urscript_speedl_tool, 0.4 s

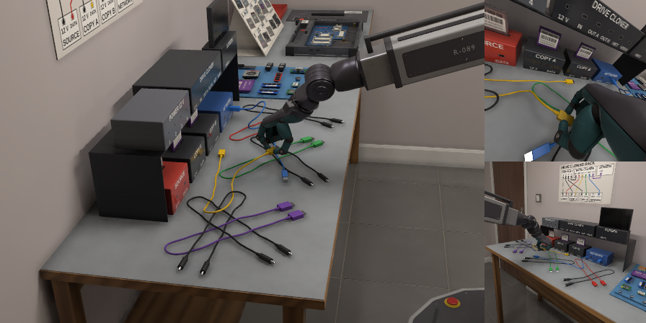R 45 731 1454, -11 98 -18, -71 5 70, 0, tips 18 34 104, 19 60 104, 7 32 70, -8 28 64, -17 31 56. Base. Camera 777, -2 46 89, 100 4 0

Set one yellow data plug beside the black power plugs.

speedl(in_tool([0.017, -0.142, 0.009, -0.16, 0.02, 0.74]), a=5)
rq_move(255)
set_thumb([0.000, 0.000, 0.000])
set_index([0.000, 0.000, 0.000])
set_middle([0.000, 0.000, 0.000])
set_ring([0.000, 0.000, 0.000])
set_little([0.000, 0.000, 0.000])
set_base([0.000, 0.000, 0.000])
